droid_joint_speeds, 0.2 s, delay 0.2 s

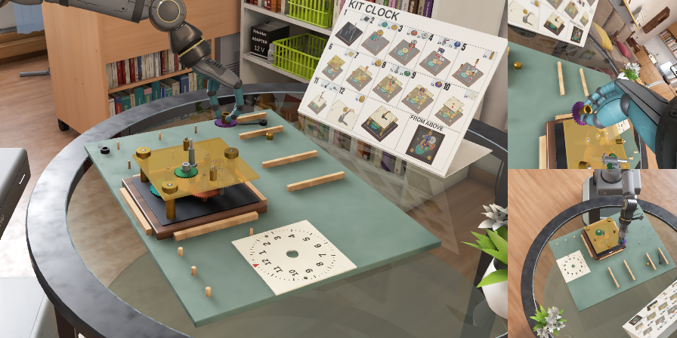R joints -23 24 -19 82 -14 42 37, 604 34 140, 1 -1 -100, 93 -37 1, 10, tips 13 28 105, 20 52 105, 5 50 104. Torso joints 229. Base. Camera 575 -1084 649, 7 87 -49, 100 -6 3

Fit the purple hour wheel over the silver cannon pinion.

[0.29, -0.41, -0.06, 0.36, 0.16, -0.07, -0.49, 1.00, 0.000, 0.000, 0.000, 0.000, 0.000, 0.000, 0.000, 0.000, 0.000, 0.000, 0.000, 0.000, 0.00]
